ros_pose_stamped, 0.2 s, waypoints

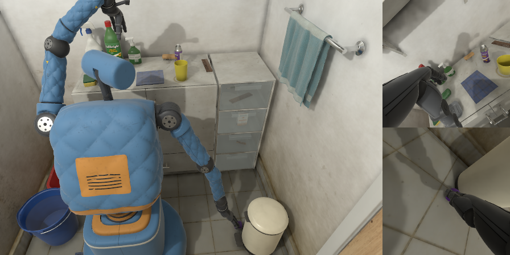R 97 -516 71, -6 40 -91, -18 -90 -39, 30, tips 58 103 74, 33 143 96, 6 156 98, -22 144 97. L 527 -48 1103, -5 0 -100, -100 0 5, 96, tips 17 13 122, 29 -106 123, 6 -107 125, -18 -107 121. Camera -639 -290 1501, 75 -5 -66, -8 -100 -2
right_pose: {position: {x: 0.0968, y: -0.5155, z: 0.0705}, orientation: {x: -0.975, y: 0.081, z: 0.045, w: 0.203}}
right_gripper: {position: 0.0302}
right_thumb: {thumb_x: 0.0582, thumb_y: 0.1028, thumb_z: 0.0744}
right_index: {index_x: 0.0334, index_y: 0.1431, index_z: 0.0964}
right_middle: {middle_x: 0.0056, middle_y: 0.1560, middle_z: 0.0980}
right_ring: {ring_x: -0.0219, ring_y: 0.1444, ring_z: 0.0970}
left_pose: {position: {x: 0.5269, y: -0.0480, z: 1.1029}, orientation: {x: 0.707, y: -0.707, z: -0.019, w: 0.018}}
left_gripper: {position: 0.0960}
left_thumb: {thumb_x: 0.0169, thumb_y: 0.0126, thumb_z: 0.1220}
left_index: {index_x: 0.0291, index_y: -0.1060, index_z: 0.1235}
left_middle: {middle_x: 0.0056, middle_y: -0.1069, middle_z: 0.1246}
left_ring: {ring_x: -0.0180, ring_y: -0.1070, ring_z: 0.1210}

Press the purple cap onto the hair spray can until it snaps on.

right_pose: {position: {x: 0.1146, y: -0.5170, z: 0.0746}, orientation: {x: -0.977, y: 0.070, z: 0.029, w: 0.197}}
right_gripper: {position: 0.0280}
right_thumb: {thumb_x: 0.0585, thumb_y: 0.1029, thumb_z: 0.0738}
right_index: {index_x: 0.0334, index_y: 0.1441, index_z: 0.0954}
right_middle: {middle_x: 0.0056, middle_y: 0.1524, middle_z: 0.1026}
right_ring: {ring_x: -0.0219, ring_y: 0.1441, ring_z: 0.0973}
left_pose: {position: {x: 0.5256, y: -0.0481, z: 1.1047}, orientation: {x: 0.707, y: -0.707, z: -0.019, w: 0.017}}
